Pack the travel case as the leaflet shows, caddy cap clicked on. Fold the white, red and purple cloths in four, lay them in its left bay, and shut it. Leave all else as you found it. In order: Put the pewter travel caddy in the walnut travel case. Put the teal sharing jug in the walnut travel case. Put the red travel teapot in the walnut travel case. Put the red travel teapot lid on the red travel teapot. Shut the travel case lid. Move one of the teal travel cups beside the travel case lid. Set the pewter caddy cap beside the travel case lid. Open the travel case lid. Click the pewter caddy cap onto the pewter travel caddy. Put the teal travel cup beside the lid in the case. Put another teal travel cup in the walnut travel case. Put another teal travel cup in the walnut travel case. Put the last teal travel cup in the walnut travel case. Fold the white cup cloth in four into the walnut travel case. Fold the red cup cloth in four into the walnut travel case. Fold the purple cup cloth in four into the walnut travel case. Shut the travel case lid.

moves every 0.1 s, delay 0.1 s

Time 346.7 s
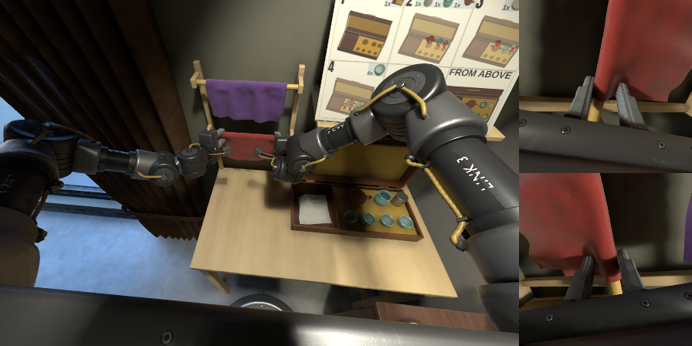C551 R515621393491528596502404529030e565546327 L463621397526529592497596471029e388568322 E505552

R500497500500500500497 L500497501500500500497
R500497500 L500497500
R500497501500500500497 L500497500500500500497
hold
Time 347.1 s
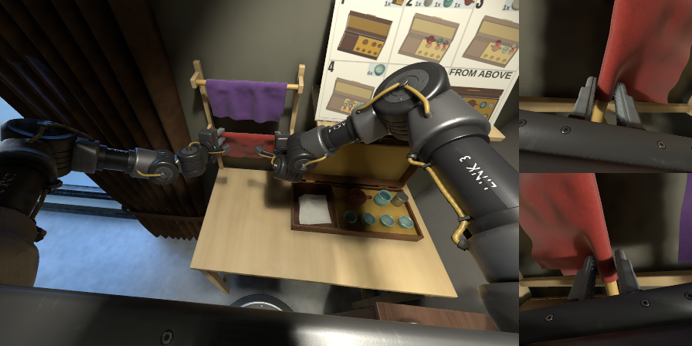C551 R515620393491528596502404529024e566545327 L463620397526529592497596471023e387568322 E505552

R500499500500500500497 L500499500500500500497
hold
R500499500500500500497 L501500500500500500497
hold
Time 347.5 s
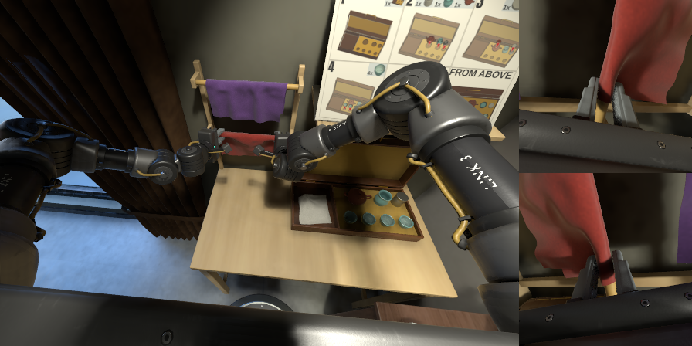C551 R515620393491529595502404529019e566545327 L463620397526529592497596471018e387567321 E505552

R500498500500500500497 L500499500
hold
hold
R500498500501500500496
R500498500501500500508
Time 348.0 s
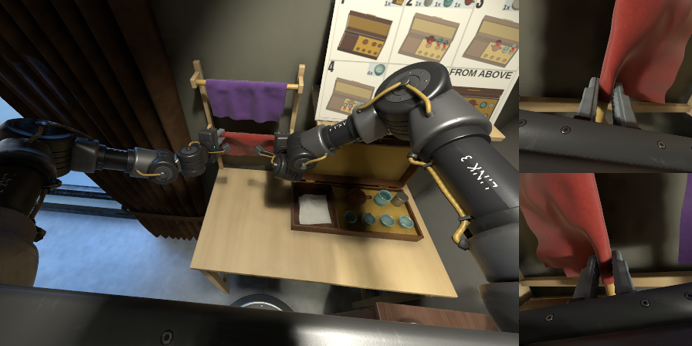C551 R515620393491529595502404529018e566545327 L463620397526529592497595470018e387568321 E505552

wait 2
R500498499 L500499499
R500497498 L500498498
R500497497 L500498497
hold
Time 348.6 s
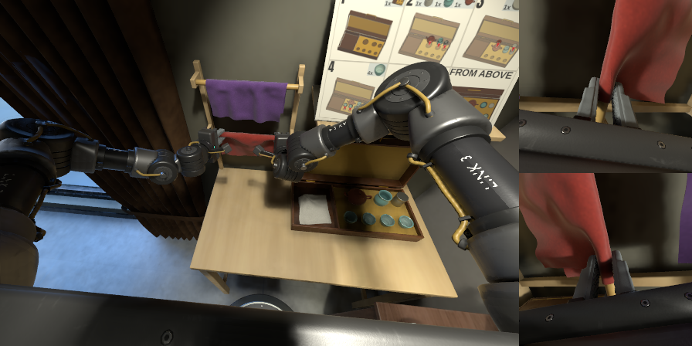C551 R515620392491529595502404529018e566545327 L463620397526529592497595470018e387567321 E505552

R500497496 L500498496
R500496495 L500497495
R500496494 L500497494
hold
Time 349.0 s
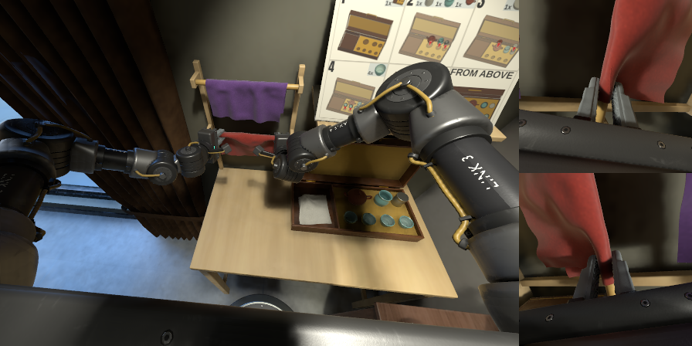C551 R515620392491529595502404529018e567545326 L463620396526529592497595470018e387567321 E505552

hold
R500497496 L500498496
hold
hold
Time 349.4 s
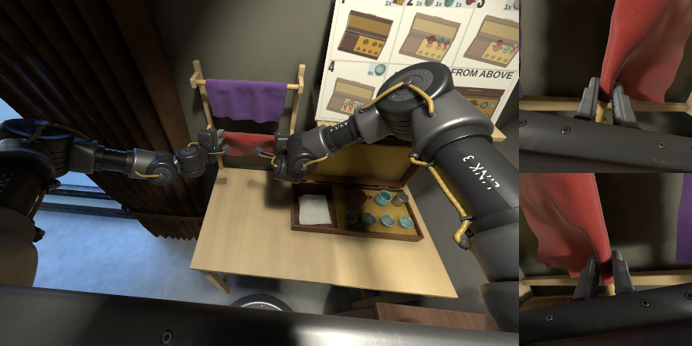C551 R515620391491529595502404529018e567545326 L463620396526529592497595470018e386567320 E505552

hold
hold
hold
hold
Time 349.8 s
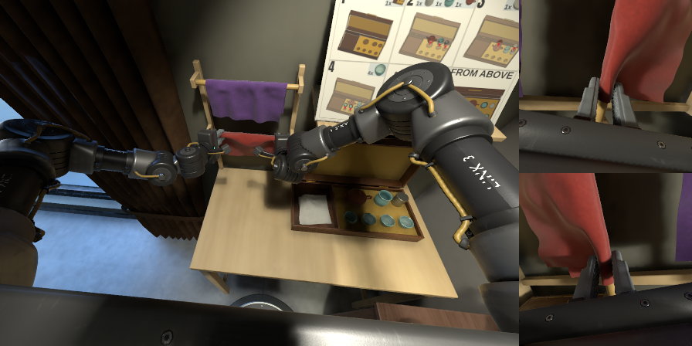C551 R515620391491529595502404529018e567545326 L463620396526529592497596470018e386567320 E505552

hold
R500497496 L500498496
L500498495
R499496495 L500497495
R499496495 L500497495
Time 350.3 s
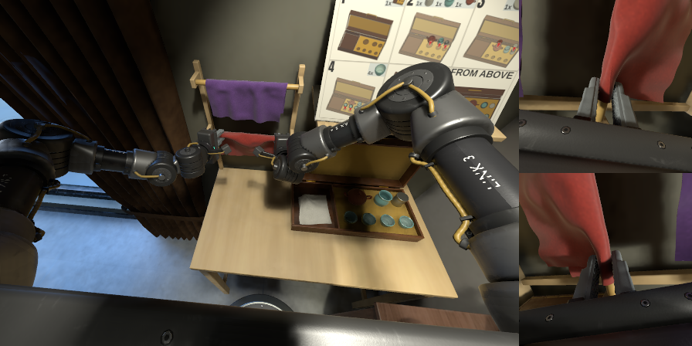C551 R515620391491529595502404529018e567545326 L463620395526529592497596471018e386567320 E505552

R500496495 L500498495
R500497495 L500498495
L500498495
R500497495 L500497495
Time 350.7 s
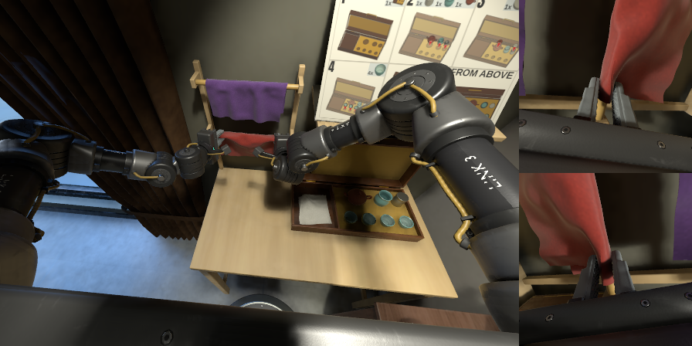C551 R515619390491529595502404529018e568545326 L463619394526529592497596471018e386568320 E505552

R500496495
R500496495 L499498496
R500497496 L499498496500500500497
R500497498501500500508 L500498497500500500496
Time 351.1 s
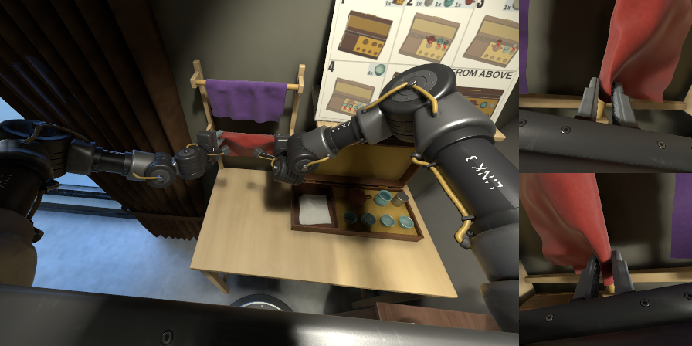C551 R515619389491529595502404529017e569546327 L463619394526529592497595470017e386568320 E505552

R500499499 L500499499500500500508
L500500499500500500497
R500501499500500500497
R500500499
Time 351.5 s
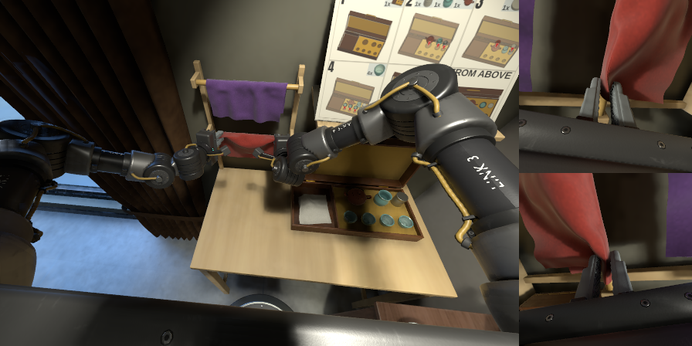C551 R515618388491528595502404529015e569546327 L463619393526529592497595470014e385567320 E505552

R500499499500500500497 L500499499500500500497
R500499498 L500499498
R500500498500500500497 L500499499500500500497
hold
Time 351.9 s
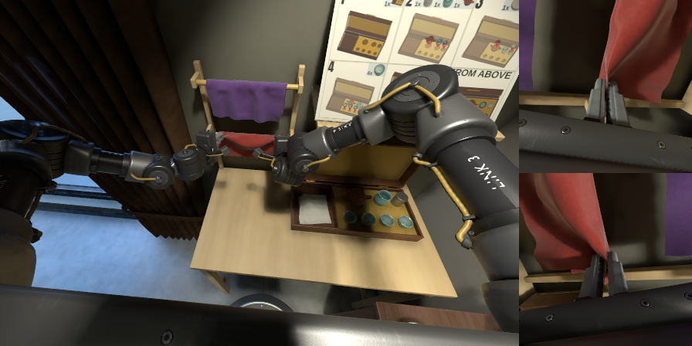C551 R515618388491528595502404529008e570546327 L463618393526529592497595470004e385567320 E505552

R500500499 L500500499
R500499499 L500500498
Le501499501
L500501499500500500508
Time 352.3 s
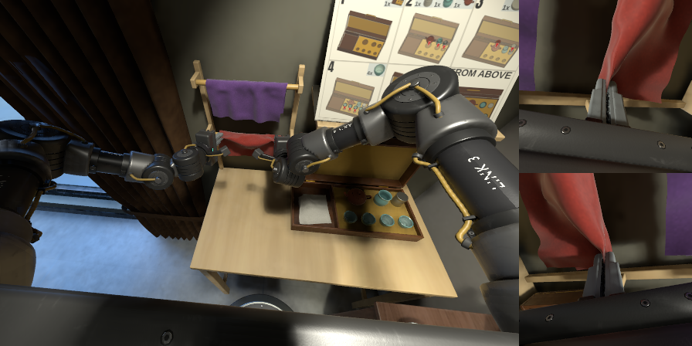C551 R515618387491528595502404529003e570546327 L463618392526529592497596471002e385567320 E505552

hold
hold
hold
hold
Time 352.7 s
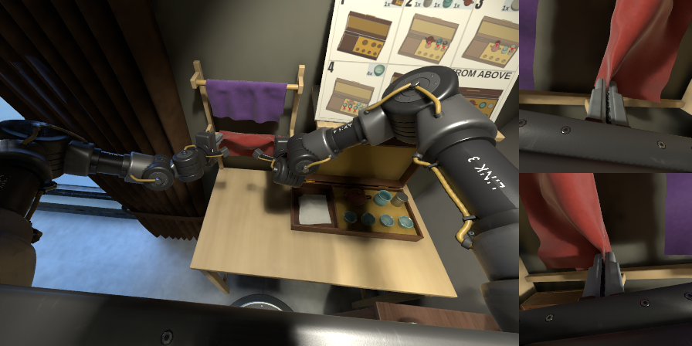C551 R515618387491528596502404529003e570546327 L463618392526529592497596471003e385567320 E505552

L500499500500500500508
hold
hold
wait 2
R500499494496499501497 L500500495496500500506
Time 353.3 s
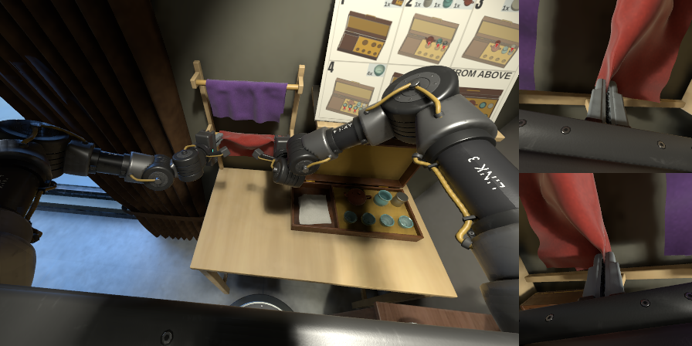C551 R515618387491528596502404529003e570546327 L463618392526529592497596471003e385567320 E505552

R499498489493498502500e512496499 L500499489493499501500
R499498486491497502500 L500497486491498502500
R499498485491497502506 L500496485491498502500e494483499
R499498485491497502500 L500496486491499502500e496483500
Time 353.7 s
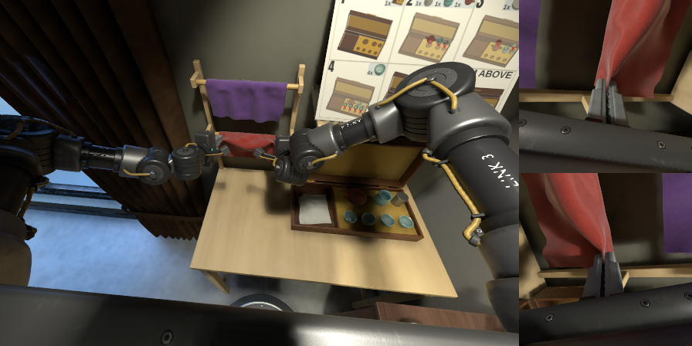C551 R514617383488537592503407538002e574545327 L463617388524538589497592462002e383564320 E505552

R499498485491497503500 L499497486490499502500e499483501
R499499485490497503500 L498500485489498502500e502485504
R499500484489497503500e514497498 L497500484488498502500e507483506
R498500483488497503500e514497497 L498501483488498503500
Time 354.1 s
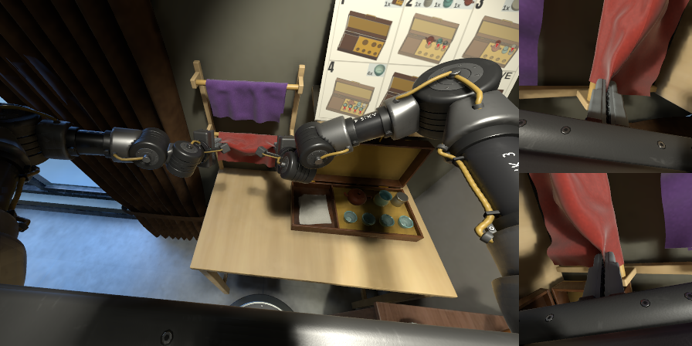C551 R514617377482549586505414550002e579543326 L462617382522550584495586450002e382558320 E505552

R498500483488498503500 L498501484488498504500
R499500483488498503500 L498501484487497504500
R499501483487498503500 L497501484487497503500
R499500484488497503500 L498501484487497503500
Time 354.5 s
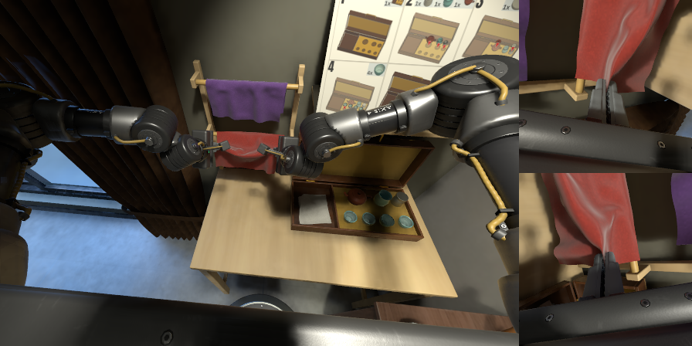C551 R513617370478561576507423564002e584541325 L461616375517564575494577436002e388550324 E505552

R497501483488498503500 L499502483487498504500
R499507481488500502500 L500507483487500504500
R500513478487503502500 L501514484487503504500
R500516477487505502500 L502518486487504503500
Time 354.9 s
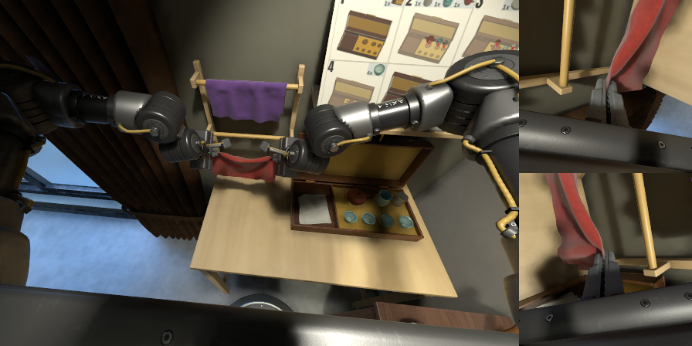C551 R513619363474572564509436576002e587539324 L461618368513577563491564424002e393543327 E505552

R499517477487506501500e491502502 L502518486487505503500
R500517478488505501500e492501502 L502517486488504503500
R500517477488505501500 L502516485488504503500
R501516476488505502500 L502516485488504503500
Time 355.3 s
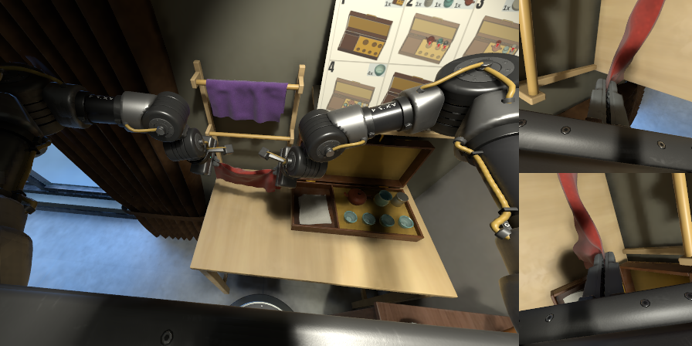C551 R513626353477582552516450585002e585540325 L462626362513587548484549414002e395545328 E505552

R501517477488505501500 L503516486488505503500
R504518480489507500500 L507518490491506503500
R506519482491509498500 L511519494493507503500
R508519483492510497500 L513520497495508503500
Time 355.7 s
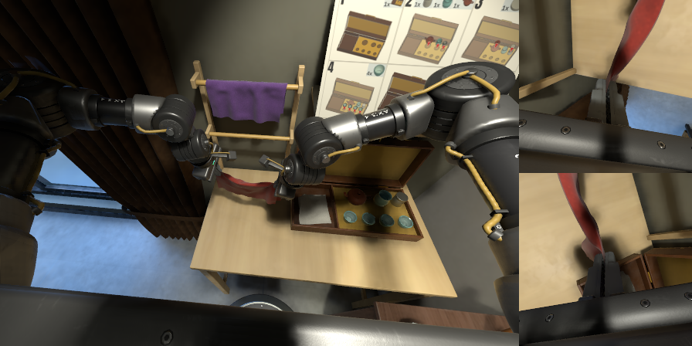C551 R514633344480589541524464590002e583544326 L464633358512593534475536410002e398547329 E505552

R508520483492510497500 L514519497495508503500
R509520483492510497500 L514519496495508503500
R508519483493510497500e487507503 L514519496495508503500
R508519483493510496500 L514519497495508503500
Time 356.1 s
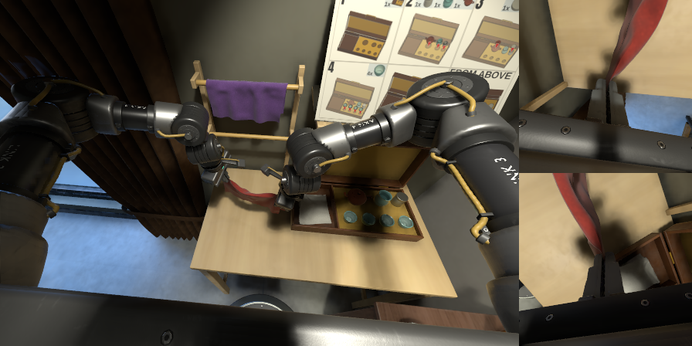C551 R518641337489594533536473589002e578548326 L469641356511596525464527411002e405552332 E505552

R508519482492509496500 L514519497495508503500e523506506
R508519482492509497500 L514519497495508503500e521508505
R508517484493509498500 L513517497496507503500e520509504
R505511490495506498500 L508511498497505502500
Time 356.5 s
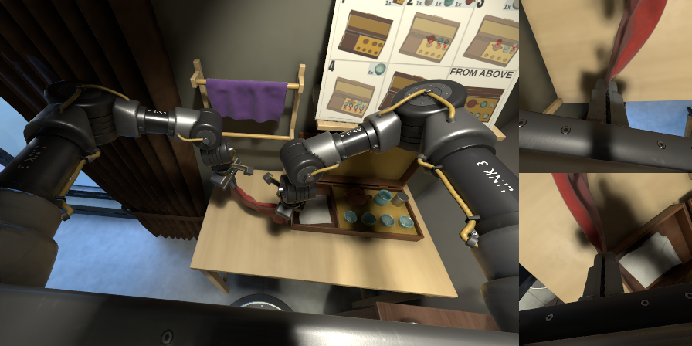C551 R521649330498597524547480586002e574552327 L475649355509598517453519414002e413555334 E505552

R502505495 L503505498
hold
hold
hold
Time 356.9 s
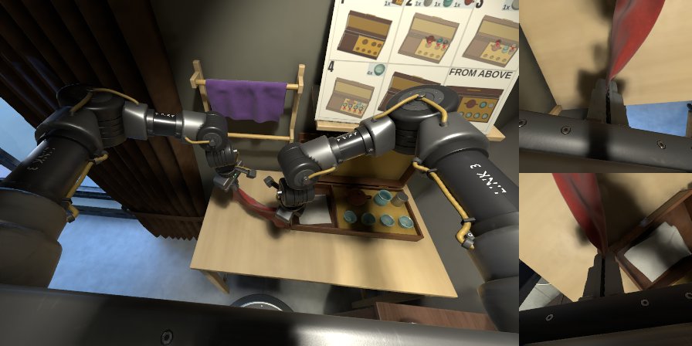C551 R522651328500598520550482585002e573554327 L476651355509599515450517415002e416557335 E505552

hold
hold
hold
hold
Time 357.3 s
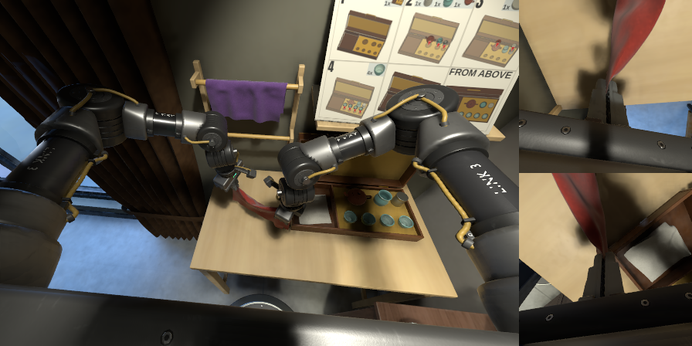C551 R522651328500598520550482585002e573554327 L476651355509599515450517415002e416557334 E505552

hold
hold
hold
hold
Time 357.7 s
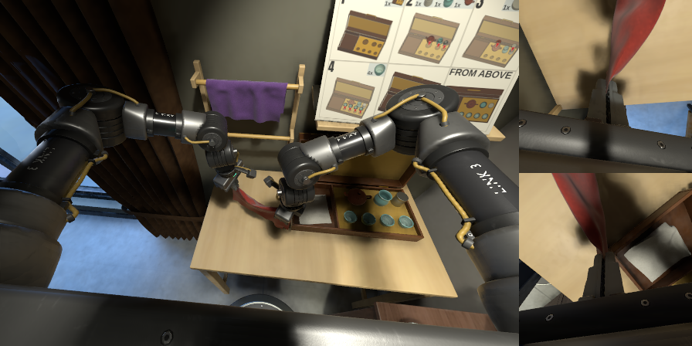C551 R522651328500598520550482585002e573554327 L476651355509599515450517415002e416557335 E505552

hold
R500505500 L500505500
R500511499499500501500 L499511500499500501500
R501515499 L499515501
R501514499 L499514501
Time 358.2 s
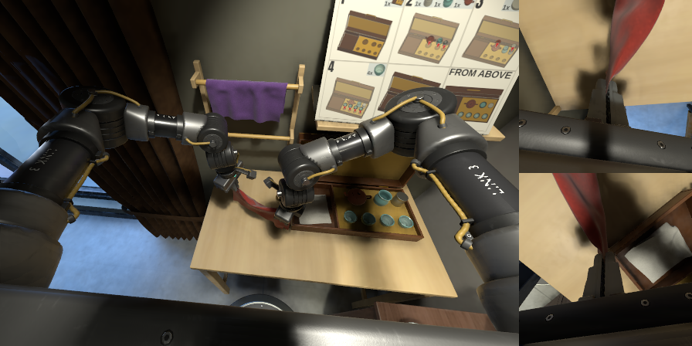C551 R522653328499598520550483585002e574555327 L476653355508599514450516415002e417558335 E505552

R498512496 L498512496
R495511491 L495511491
R493510488 L493510488
R493510488501500500500 L492510488
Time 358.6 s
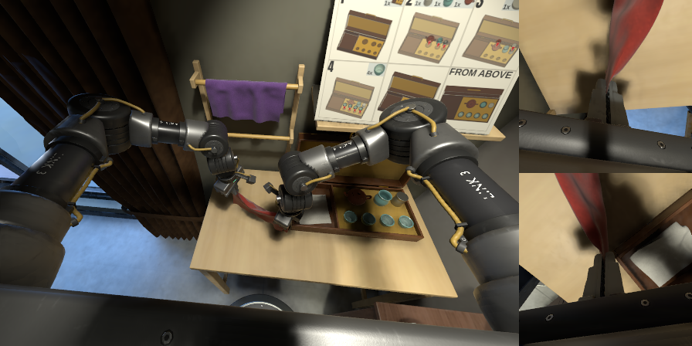C551 R521658327499598519550484585002e572560326 L475658354508599514450516415002e416562334 E505552

R493510488 L493510489501500499500
R494511489501500500500 L494510489
R494510489 L494510488
R493510489501500500500 L493511488
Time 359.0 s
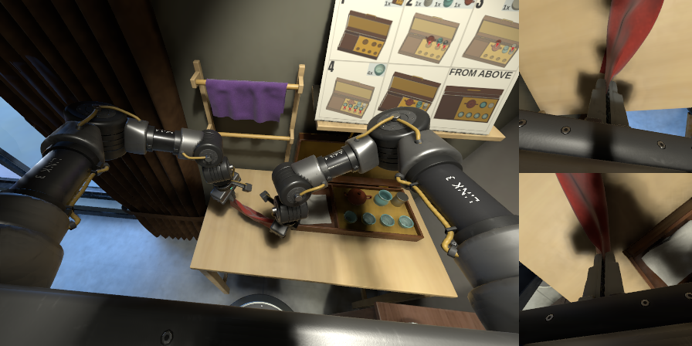C551 R518663322499598521550483585002e569565326 L472662349509598515450517415002e413565333 E505552

R493510489 L493511489
R493511488501500500500 L493510489501500499500
R494511488 L494510488
R494510489501500500500 L493510489
